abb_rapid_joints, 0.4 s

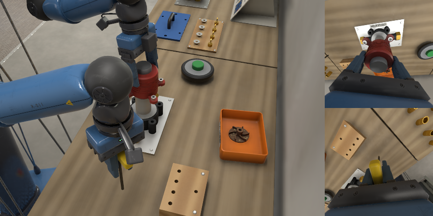R joints -12 10 103 0 -113 -137, 476 -128 159, 0 0 -100, -52 -86 0, 22. L joints -13 -4 123 0 -110 0, 411 141 183, 15 -4 -99, 21 98 0, 73. Torso joints 831. Base. Camera 692 -474 711, -25 67 -70, 93 36 2
T_ROB_R: MoveAbsJ [-12.4,9.7,103.0,0.0,-112.6,-136.5], vmax, fine, tool0;
T_ROB_R: g_MoveTo 21.5;
T_ROB_L: MoveAbsJ [-12.7,-4.3,123.5,0.0,-110.1,0.3], vmax, fine, tool0;
T_ROB_L: g_MoveTo 73.5;
Set_torso [831.1];
Set_base [0.0,0.0,0.0];

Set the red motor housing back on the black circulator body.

T_ROB_R: MoveAbsJ [-12.5,9.5,103.3,0.0,-112.7,-136.5], vmax, fine, tool0;
T_ROB_R: g_MoveTo 0.0;
T_ROB_L: MoveAbsJ [-12.9,-5.6,123.9,0.0,-109.2,0.5], vmax, fine, tool0;
T_ROB_L: g_MoveTo 63.5;
Set_base [0.1,0.0,0.0];
